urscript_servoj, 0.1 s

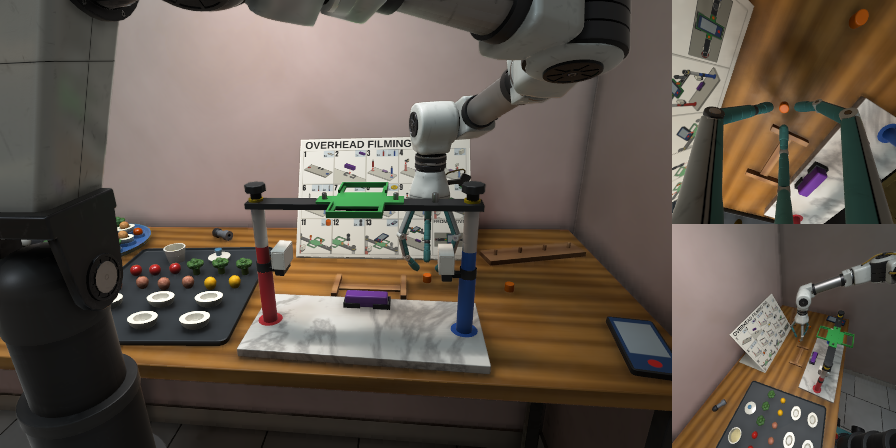R joints 63 66 -86 81 -98 67 18, 494 -421 843, 0 0 -100, -100 4 0, 37, tips 0 -25 199, 22 13 199, -21 12 200. Torso joints 472. Base. Camera -346 -366 1253, 92 15 -35, 14 -99 -5
servoj([1.0953, 1.1492, -1.5012, 1.4088, -1.7136, 1.1769, 0.3195])
rq_move(201)
set_thumb([0.000, -0.025, 0.199])
set_index([0.022, 0.013, 0.199])
set_middle([-0.021, 0.012, 0.200])
set_torso([0.472])
set_base([0.000, 0.000, 0.0000])

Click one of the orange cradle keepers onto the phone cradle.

servoj([1.0653, 1.1295, -1.5071, 1.3744, -1.7171, 1.1388, 0.3085])
rq_move(213)
set_thumb([0.000, -0.021, 0.199])
set_index([0.018, 0.011, 0.199])
set_middle([-0.016, 0.009, 0.200])
